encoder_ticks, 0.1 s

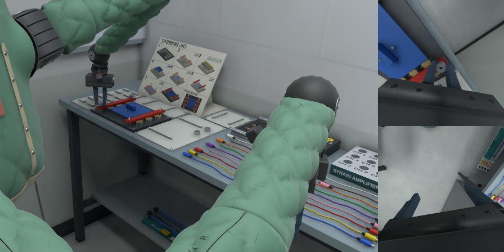R joints 82 30 -79 106 -95 98 -104, 721 -7 1072, 0 0 -100, 0 100 0, 110. L joints 122 56 101 104 -100 -49 -58, -19 910 875, 0 0 -100, -99 -13 0, 23. Torso joints 723. Base. Camera 636 -671 1500, -15 91 -39, 98 19 5
2985,2388,1147,3259,971,3166,860,110,3440,2689,3202,3237,909,1489,1393,23,723,0,0,2048

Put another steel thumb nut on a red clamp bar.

2985,2388,1146,3259,970,3166,860,110,3470,2694,3195,3234,891,1510,1085,12,724,0,0,2048
